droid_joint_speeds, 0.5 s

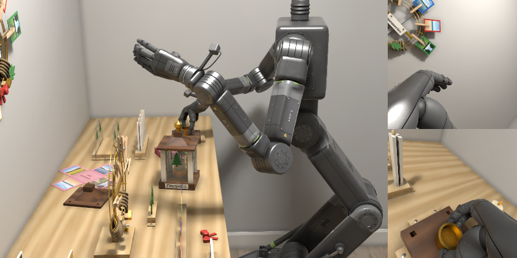R joints 28 40 -55 112 4 -90 109, 446 -222 48, 21 16 -97, 65 -76 1, 40, tips 15 18 124, 25 72 125, 5 72 125, -10 43 56, -22 42 51. L joints 9 27 39 124 89 -47 45, 416 353 493, 51 -84 18, -77 -54 -36, 96, tips 15 12 123, 21 -106 124, 4 -106 125, -13 -107 122, -28 -104 102. Torso joints 336. Base. Camera 44 1840 752, 17 -93 -32, -99 -17 -2

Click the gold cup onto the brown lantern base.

[0.01, -0.02, -0.02, -0.02, -0.04, -0.03, -0.01, 0.53, -0.004, -0.056, 0.012, 0.005, 0.031, 0.006, -0.002, 0.030, 0.006, 0.000, 0.000, 0.000, 0.000, 0.000, 0.000, 0.00, 0.00, 0.00, 0.00, 0.00, 0.00, 0.00, 0.00, 0.000, 0.000, 0.000, 0.000, 0.000, 0.000, 0.000, 0.000, 0.000, 0.000, 0.000, 0.000, 0.000, 0.000, 0.000, 0.000, 0.000, 0.000, 0.000]
